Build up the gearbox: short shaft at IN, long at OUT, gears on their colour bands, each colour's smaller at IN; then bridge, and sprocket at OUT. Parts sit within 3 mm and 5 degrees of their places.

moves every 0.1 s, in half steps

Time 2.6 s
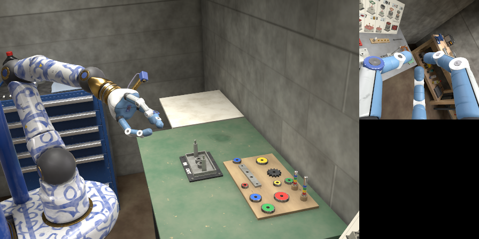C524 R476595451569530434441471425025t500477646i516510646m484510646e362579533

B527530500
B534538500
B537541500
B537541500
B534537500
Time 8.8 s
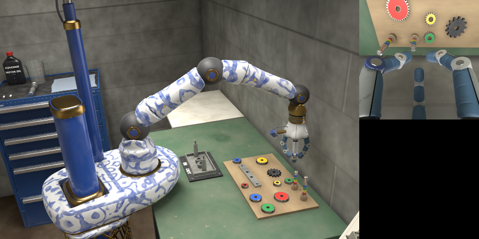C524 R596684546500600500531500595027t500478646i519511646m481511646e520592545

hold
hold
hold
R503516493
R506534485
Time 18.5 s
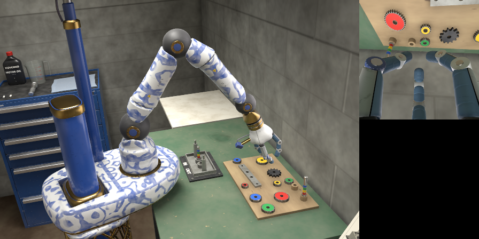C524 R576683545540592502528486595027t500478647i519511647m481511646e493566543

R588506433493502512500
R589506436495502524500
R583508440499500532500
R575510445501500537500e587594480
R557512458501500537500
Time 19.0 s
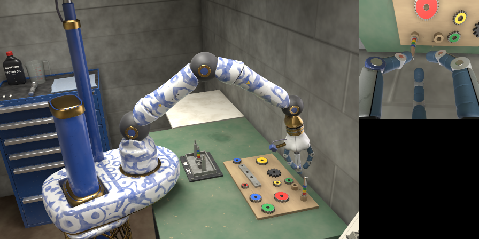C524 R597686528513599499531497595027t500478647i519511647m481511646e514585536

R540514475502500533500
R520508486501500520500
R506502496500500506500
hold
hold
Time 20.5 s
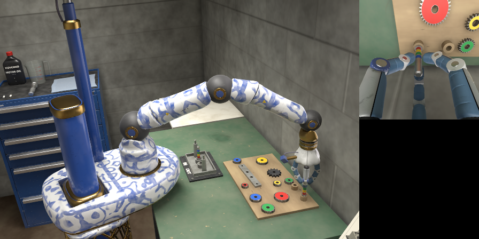C524 R601699526500600500531500595015t500485647i513508647m485508647e526605534

R500500500t500505500i495497500m504498500
Rt500505500i495497500m504498500
Rt500505500i495497500m504497500
Rt500504498i495497497m505497498
Rt500509494i487492491m512493492
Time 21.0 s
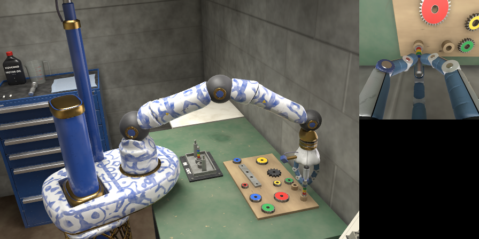C524 R601699526500600500531500595008t500489647i509505648m488507647e526605534

Rt500515490i481489485m519489486
Rt500516490i480489485m520489486
Rt500515491i481489486m519489487
Rt500515492
hold
R500492500
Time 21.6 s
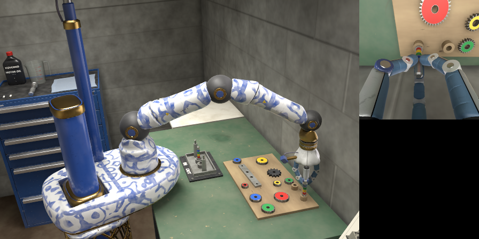C524 R601699526500600500531500595006t500489646i508505646m489506646e526605534

R500480500
R500464500
R500448500
R488448508499500491500
R468456522499502476500
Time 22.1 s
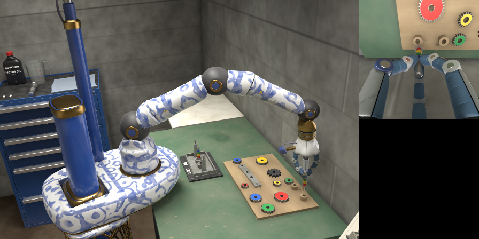C524 R599689527505600499532499595006t500489646i508505646m489506646e522598535

R443466538498502465500
R420474553498500461500
R409482559499500463500
R403488561501500468500
R405494562506498479500
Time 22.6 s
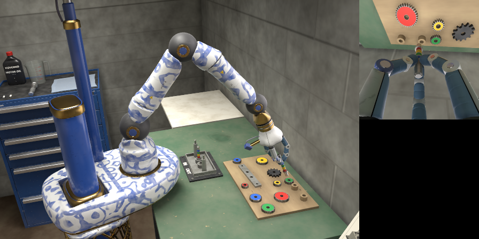C524 R578683542539592500530488595006t500489646i508505646m489506646e497569542

R409496563
R412496562506498502500
R411498564507498509500
R411500564506498511500
R411500564506498511500
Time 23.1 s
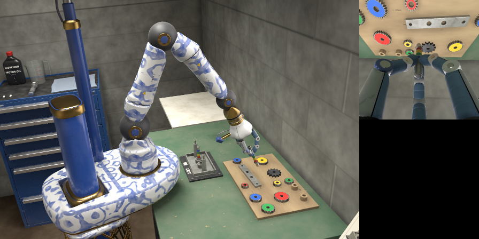C524 R554682560537593505528483594006t500489646i508505646m489506646e481561548

R410502566506498511500
R412504562506498513500
R411506564505498515500
R411508564504500517500
R413510565503500520500
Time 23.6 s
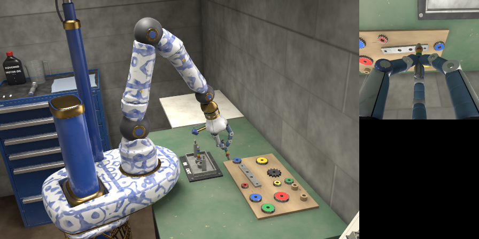C524 R532683575528596509529482594006t500489646i508505646m489506646e469557552

R415512566500498522500i482489487m519488487
R418518563498498521500
R425524557497498520500
R442528544491500522500
R462530531486500525500
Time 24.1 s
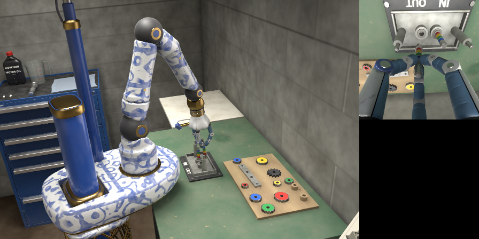C524 R511688590510599506531491594006t500489646i508505646m489506646e469558558

R482526519488500521500
R493516508493500512500
hold
R500500500
hold
hold
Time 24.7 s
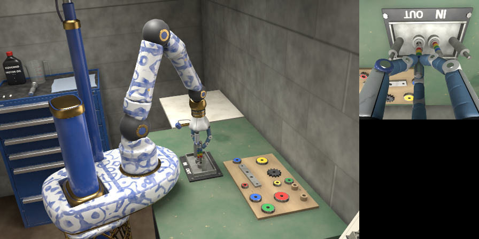C524 R508692592500600500532500595006t500489646i508505646m489506646e475561563

hold
R498502499
R498506499499500497500
R497508501
R497506501
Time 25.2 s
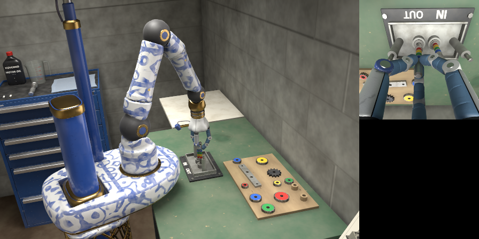C524 R508693593501600500532500595006t500489646i508505646m489506646e475561564

R498506499
R501506498
R500506500
R500506500
R500508500
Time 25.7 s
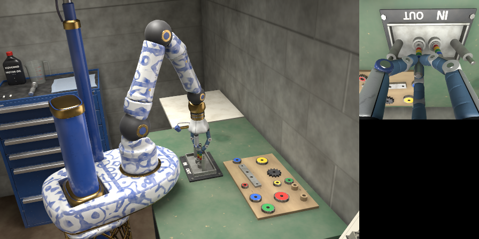C524 R508695592501600500532500595006t500489646i508505646m489506646e476562565

R500510500
R500510500
R500510500
R502508501
R502506501
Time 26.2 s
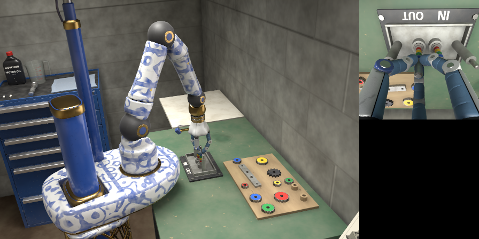C524 R508698593501600500532500595006t500489646i508505646m489506646e479563567

R500504500
hold
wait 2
Rt500509496i490494494m511493494
R500496500t500501500i499499500m501499500
R500494500t500499500i501500500m499500500
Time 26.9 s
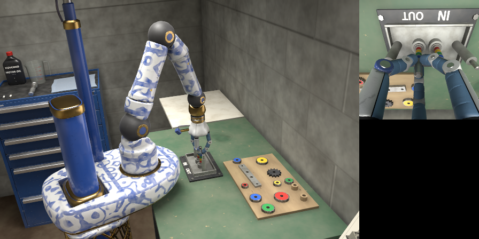C524 R508698593501600500532500595007t500489646i508505646m489506646e479563567

R501490498t500499499i501501499m499501499
R501470498t500498499i501501499m499501499
R501444498500502500500t500498499i502501499m498501499
R509426488503510497500t500495500i506503500m496502500
R523424474506522496500t500497500i504502500m497501500
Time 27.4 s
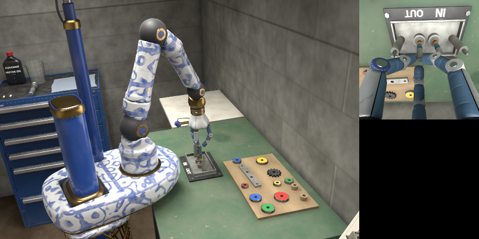C524 R509687592502600501535499594015t500485646i512507646m485508646e470559560

R543446455507528494500t500494501i506504501m496503501
R560474440505528493500t500496501m498502501
R567500432507526488500t500494500i506503500m496503500
R566516429507526481500t500498500i503501500m498501500
R563526430506528479500t500495500i504502500m496502500
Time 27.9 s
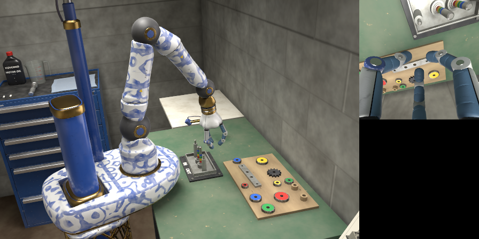C524 R522681578511599506555489583028t500478647i519511646m481511646e468557552

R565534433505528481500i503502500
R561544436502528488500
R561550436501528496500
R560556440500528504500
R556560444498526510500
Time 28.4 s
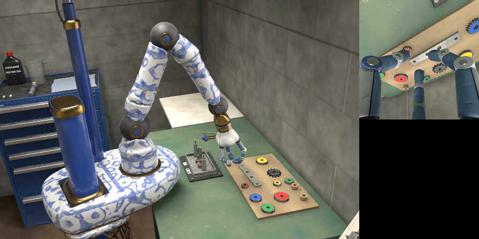C524 R541693559521598504575481563036t500474647i522513646m478513647e485563551

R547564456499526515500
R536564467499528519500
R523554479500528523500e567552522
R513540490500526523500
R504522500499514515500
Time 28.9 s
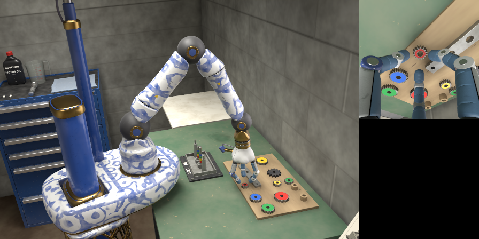C524 R549708550502600500591498542036t500474647i522513646m478513647e505576554

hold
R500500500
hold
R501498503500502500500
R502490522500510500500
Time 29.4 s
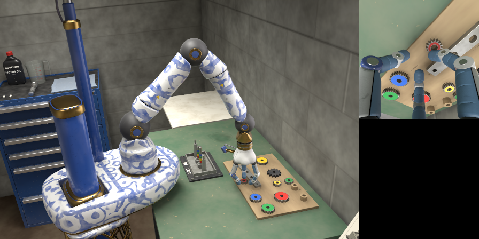C524 R549710550500600500591500541036t500474647i522513646m478513647e506577555

R502486539501516498500
R502496539501520498500
R503508527500520500500
R501508513
R500504504502504501500
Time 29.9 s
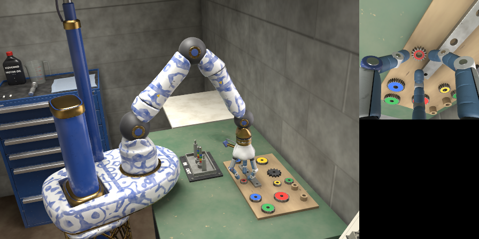C524 R550709558500600500597500526036t500474647i522513646m478513647e505578561

R500500500
R501500498500500500500
Rm499500500
R496510499
R495520496500498500500
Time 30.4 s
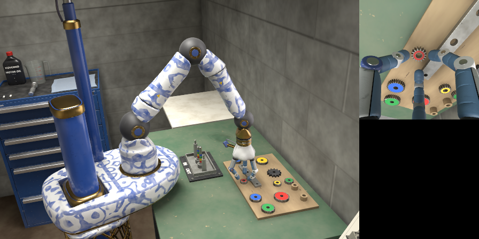C524 R550710558500600500597500525036t500474647i522513646m478513647e506578561

R497524497
R498524499t500503500i498499500m503499500
R500518500t500505500i496498500m505498500
R500512500t500505500i496498500
Rt500505500i496498500m504497500
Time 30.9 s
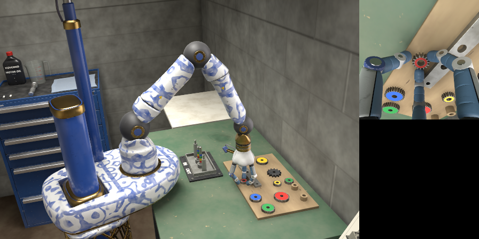C524 R549715558500600500597500526029t500478647i520511647m481511647e509581560

Rt500505500i496498500m504497500
Rt500505500i496497500m504497500
Rt500505500i499500500m501500500
Rt500501499i498499499m502499499
Rt500506496i491495495m510495495
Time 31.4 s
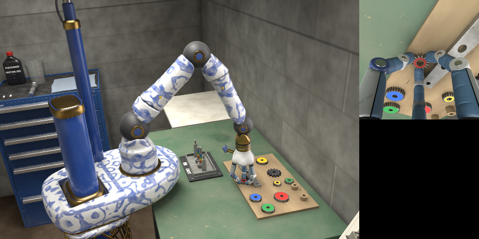C524 R549715558500600500597500526023t500482647i518510647m483510647e509581561

Rt500512494i483490491m517490491
Rt500515493i480489489m520489489
hold
hold
R491474507501486492500
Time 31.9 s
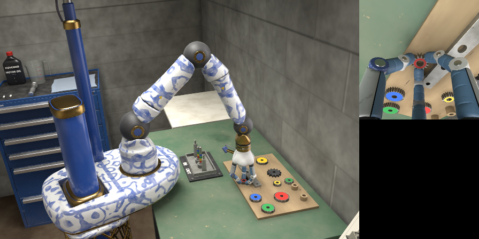C524 R549716558500600500597500526019t500484646i516509646m484509646e509582561

R480448518502472484500
R461434534502468479500
R448432551501468481500
R440434560502468484500
R438436562503468486500
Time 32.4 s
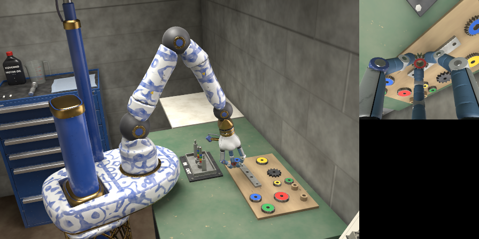C524 R539699569517599504584484552019t500484646i516509646m484509646e489566559

R436442561504468491500
R434446565502468494500
R433450568500468500500i480491489
R432456570499468504500
R431468572495466509500
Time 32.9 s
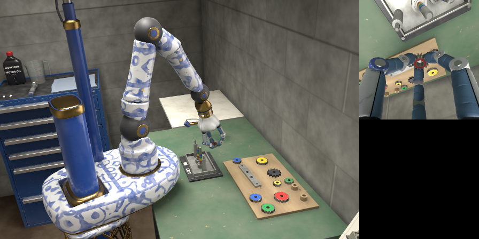C524 R521685587519598511563479575019t500484646i516509646m484509646e467557557

R431482572491466513500
R440508567488468515500
R454534553488468515500
R473544532487468516500
R490540513488470515500
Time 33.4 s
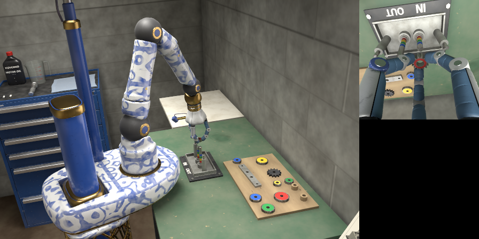C524 R507688601505600503539495592019t500484646i516509646m484509646e469560565

R498528506492482510500
R499512502
hold
R501500498
hold
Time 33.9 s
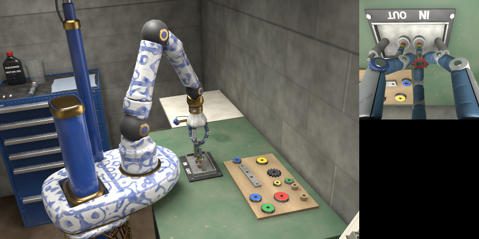C524 R506692602500600500532500595019t500484646i516509646m484509646e473562569

R500500500500498500500t500513494m520491489
hold
hold
R500506500
R501512498
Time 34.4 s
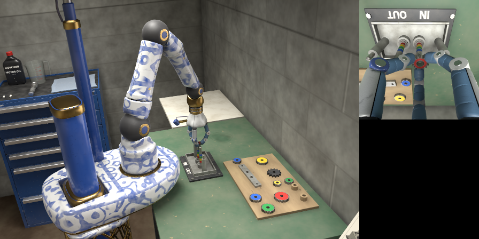C524 R506693602500600500531500595019t500484646i516509646m484509646e474562570

R501516498
R499520497
R498532499
R500544500
R502552501
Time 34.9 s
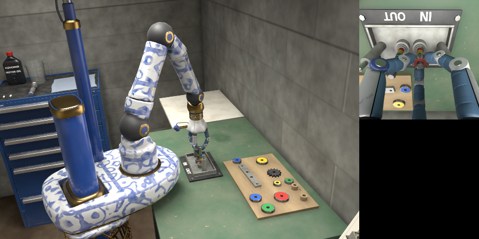C524 R506701602500600500531500595019t500484646i516509646m484509646e479566574

R500548500t500512494i480492489m520490489
R500536500
R500522500t500509495i484494492m515492492
Rt500503499i495497498m505497498
R499498497t500499500i501500500m500501500
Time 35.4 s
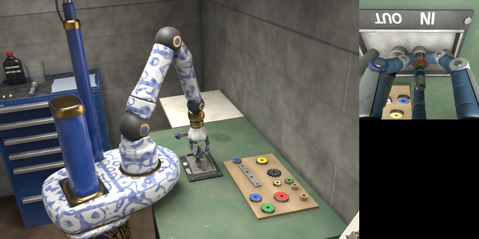C524 R506709602500600500531500595020t500484646i516510646m484509646e484571580

Rt500499500m499501500
R500498500t500499500i501501500m499501500
Rt500498500i501501500m498501500
Rt500497500i502502500m498501500
hold
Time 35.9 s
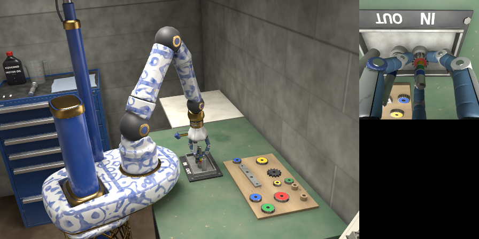C524 R506709602500600500531500595026t500481646i519511647m481511647e484570579

R500496500t500497500i501500500
R500470500
R500440500501500498500t500498500
R499416497510500491500m499500500
R500402496517498485500t500497500i502502500m497501500
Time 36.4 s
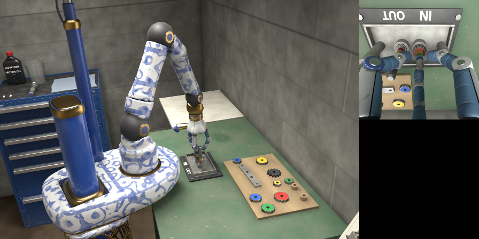C524 R506697602503600503531496595030t500477646i520511647m480511647e476563571

R514402482511498489500t500497500i503502500m497502500
R531414469501498496500
R553442452496498499500t500496500i504502500m496502500
R568466436497498497500i502501500m498501500
R576488426500498489500t500495500i504502500m496503500
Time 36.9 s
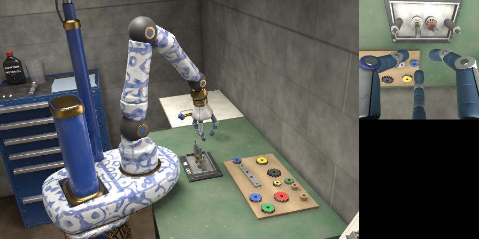C524 R516678591509599507528490595040t500472646i524514647m476514647e464556555

R576502424500498483500t500497500i502501500m498502500
R576510426500500477500t500495500i505503500m495503500
R576516426501500475500t500498500i503502500m497501500
R575520424500500478500t500494500i506503500m495503500
R574524426496500483500t500498500i502501500m498501500
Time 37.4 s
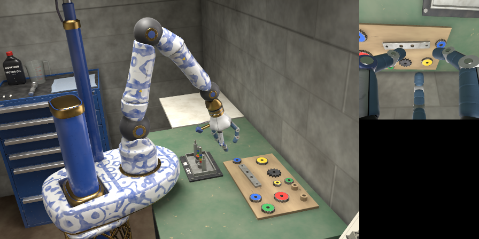C524 R535680573525596509525484596050t500467646i529517647m471517647e470557552

R575528428491500490500t500494500i505503500m494503500
R575532428491498495500
R575536428493498497500
R572536429493500497500m499501500
R571538433492500499500
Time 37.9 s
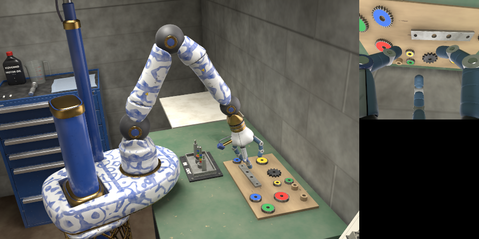C524 R557689552531595503523489597064t500460646i534520647m465520647e489564547

R571542433491500501500
R571546433492500503500e571550482
R570548435495498509500e572556481
R562550445497498518500
R552550454500498528500
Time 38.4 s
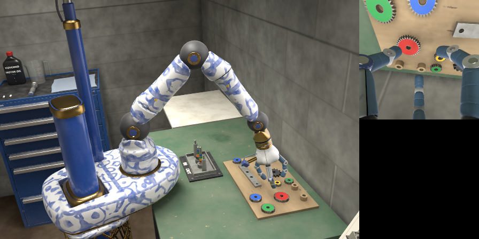C524 R574700536525597499522496597064t500460646i534520647m465520647e508578542

R538544468502498535500
R522536481502498533500
R509520493501498520500
hold
R500500500
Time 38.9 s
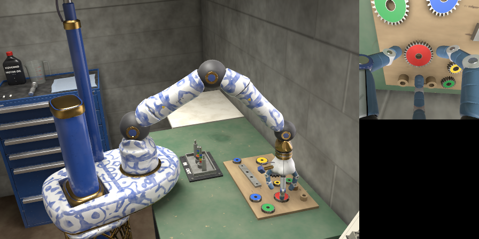C524 R580709529500600500521500598064t500460646i534520647m465520647e520593539

hold
R500502500
R502510501500498500500
R504522501
R504528500500498500500
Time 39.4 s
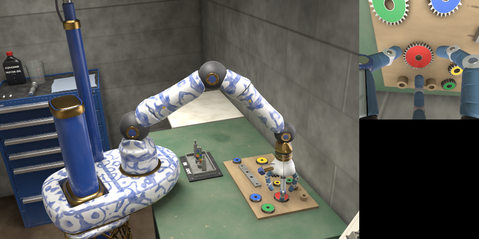C524 R581712530500600500520500598064t500460646i534520647m465520647e521594539

R503524499t500502500i497498500m503498500
R500516500t500505500i495497500m505497500
R499512502
Rt500505500i495497500m505497500
Rt500504500m505497500
